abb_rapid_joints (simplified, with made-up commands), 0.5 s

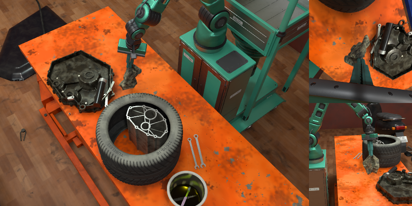R joints 10 18 13 124 20 35 -58, 728 -140 211, 4 -21 -98, 74 -65 17, 2. Camera 1283 806 1395, -35 -47 -81, -80 60 1
MoveAbsJ [10.0,17.5,12.7,123.8,19.9,34.9,-57.8], v10, fine, tool0;
g_MoveTo 2.3;

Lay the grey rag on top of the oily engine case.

MoveAbsJ [20.9,20.4,8.9,113.1,9.4,29.6,-66.8], v300, fine, tool0;
g_MoveTo 0.0;
